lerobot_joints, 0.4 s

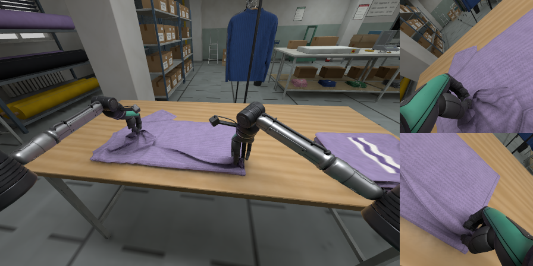R joints 77 22 -62 81 51 -92 49, 586 -58 41, -34 1 -94, 94 -1 -34, 1, tips 15 43 122, 21 58 125, 4 59 124, -13 56 122, -28 58 109. L joints 83 45 -64 52 69 -54 4, 722 407 59, 2 1 -100, -100 0 -2, 0, tips 16 -47 121, 18 -59 125, 5 -56 125, -12 -52 122, -28 -54 109. Torso joints 190. Base. Head 8 24. Camera 178 13 453, 81 13 -57, 14 -99 -3
{"right_j1.pos": 76.6, "right_j2.pos": 21.6, "right_j3.pos": -62.1, "right_j4.pos": 80.6, "right_j5.pos": 50.7, "right_j6.pos": -91.7, "right_j7.pos": 49.3, "right_grip.pos": 1, "right_thumb_x.pos": 15.2, "right_thumb_y.pos": 42.7, "right_thumb_z.pos": 122.3, "right_index_x.pos": 21.2, "right_index_y.pos": 57.7, "right_index_z.pos": 124.8, "right_middle_x.pos": 3.9, "right_middle_y.pos": 59.0, "right_middle_z.pos": 124.1, "right_ring_x.pos": -12.9, "right_ring_y.pos": 55.8, "right_ring_z.pos": 121.6, "right_little_x.pos": -27.7, "right_little_y.pos": 57.8, "right_little_z.pos": 109.1, "left_j1.pos": 83.4, "left_j2.pos": 45.3, "left_j3.pos": -64.2, "left_j4.pos": 51.7, "left_j5.pos": 69.0, "left_j6.pos": -54.1, "left_j7.pos": 4.1, "left_grip.pos": 0, "left_thumb_x.pos": 16.2, "left_thumb_y.pos": -46.8, "left_thumb_z.pos": 121.3, "left_index_x.pos": 18.3, "left_index_y.pos": -59.3, "left_index_z.pos": 125.5, "left_middle_x.pos": 4.6, "left_middle_y.pos": -56.1, "left_middle_z.pos": 124.5, "left_ring_x.pos": -12.3, "left_ring_y.pos": -51.5, "left_ring_z.pos": 121.8, "left_little_x.pos": -28.0, "left_little_y.pos": -54.0, "left_little_z.pos": 109.4, "t1.pos": 189.9, "forward.pos": 0.0, "left.pos": 0.0, "turn_left.pos": 0.0, "pan.pos": 7.9, "tilt.pos": 24.0}

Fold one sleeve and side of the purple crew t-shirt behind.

{"right_j1.pos": 76.3, "right_j2.pos": 21.4, "right_j3.pos": -62.4, "right_j4.pos": 80.1, "right_j5.pos": 50.4, "right_j6.pos": -91.3, "right_j7.pos": 49.1, "right_grip.pos": 0, "right_thumb_x.pos": 16.4, "right_thumb_y.pos": 53.5, "right_thumb_z.pos": 117.9, "right_index_x.pos": 21.0, "right_index_y.pos": 51.7, "right_index_z.pos": 122.6, "right_middle_x.pos": 4.0, "right_middle_y.pos": 57.3, "right_middle_z.pos": 123.4, "right_ring_x.pos": -12.6, "right_ring_y.pos": 55.9, "right_ring_z.pos": 121.6, "right_little_x.pos": -27.3, "right_little_y.pos": 58.4, "right_little_z.pos": 109.0, "left_j1.pos": 81.6, "left_j2.pos": 43.6, "left_j3.pos": -63.9, "left_j4.pos": 49.1, "left_j5.pos": 68.8, "left_j6.pos": -51.4, "left_j7.pos": 3.0, "left_grip.pos": 0, "left_thumb_x.pos": 20.1, "left_thumb_y.pos": -72.5, "left_thumb_z.pos": 106.7, "left_index_x.pos": 19.3, "left_index_y.pos": -37.8, "left_index_z.pos": 116.2, "left_middle_x.pos": 4.9, "left_middle_y.pos": -47.1, "left_middle_z.pos": 120.1, "left_ring_x.pos": -12.3, "left_ring_y.pos": -51.5, "left_ring_z.pos": 121.7, "left_little_x.pos": -27.9, "left_little_y.pos": -54.5, "left_little_z.pos": 109.4, "t1.pos": 189.9, "forward.pos": 0.0, "left.pos": 0.0, "turn_left.pos": 0.0, "pan.pos": 7.9, "tilt.pos": 24.0}
